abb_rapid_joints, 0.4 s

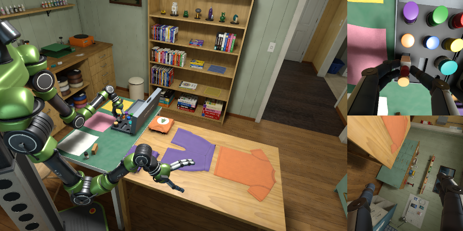R joints 18 12 123 -12 -100 -20, 624 -416 1121, 91 -27 -31, 38 26 89, 126, tips 0 -75 146, 12 74 147, -12 74 147. L joints 39 16 91 40 -98 106, 504 470 884, -1 0 -100, 71 -70 -1, 16, tips 0 16 145, 12 -17 147, -12 -16 146. Torso joints 658. Base. Camera 274 -916 1895, 38 72 -58, 90 -43 6
T_ROB_R: MoveAbsJ [17.8,11.7,122.9,-12.5,-100.5,-19.6], vmax, fine, tool0;
T_ROB_R: g_MoveTo 126.1;
T_ROB_R: Set_thumb [0.0,-74.8,145.6];
T_ROB_R: Set_index [11.5,73.6,146.7];
T_ROB_R: Set_middle [-11.5,73.6,146.7];
T_ROB_L: MoveAbsJ [38.6,15.6,90.7,39.9,-98.2,105.7], vmax, fine, tool0;
T_ROB_L: g_MoveTo 15.5;
T_ROB_L: Set_thumb [0.0,16.3,145.2];
T_ROB_L: Set_index [11.5,-16.5,146.5];
T_ROB_L: Set_middle [-11.5,-16.1,146.0];
Set_torso [658.1];
Set_base [0.0,0.0,0.0];

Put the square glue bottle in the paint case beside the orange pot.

T_ROB_L: MoveAbsJ [38.5,15.2,89.1,39.7,-96.6,104.5], vmax, fine, tool0;
T_ROB_L: g_MoveTo 0.5;
T_ROB_L: Set_thumb [0.0,9.0,142.1];
T_ROB_L: Set_index [11.5,-9.6,143.9];
T_ROB_L: Set_middle [-11.5,-8.6,143.4];
